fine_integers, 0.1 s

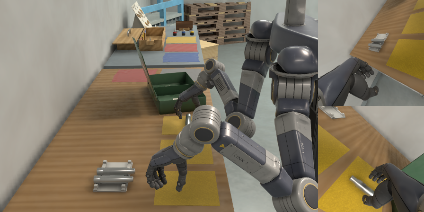R 361 -285 889, 0 0 -100, 100 3 0, 50, tips 15 14 124, 21 79 126, 4 79 125, -12 80 122, -28 81 109. L 420 363 980, -1 0 -100, -84 54 1, 34, tips 15 -22 125, 21 -71 126, 4 -71 125, -12 -71 122, -28 -74 109. Base. Camera 387 1178 1542, 6 -92 -38, -100 -5 -4
36085,-28480,88897,-21901,-22514,1,4986,1531,1446,12433,2117,7931,12575,390,7932,12545,-1209,7953,12169,-2776,8141,10941,42001,36315,98012,15059,-27458,-99,3431,1515,-2172,12452,2092,-7091,12569,411,-7114,12539,-1244,-7145,12169,-2766,-7442,10931,0,0,0

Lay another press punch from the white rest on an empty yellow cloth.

35987,-28534,90029,-21901,-22512,14,5001,1537,1483,12430,2113,7938,12573,396,7894,12540,-1205,7973,12172,-2694,8141,10922,44529,33800,97820,13154,-28516,45,3227,1517,-2301,12455,2092,-7047,12573,408,-7066,12540,-1246,-7099,12171,-2761,-7387,10932,-7,-5,-1
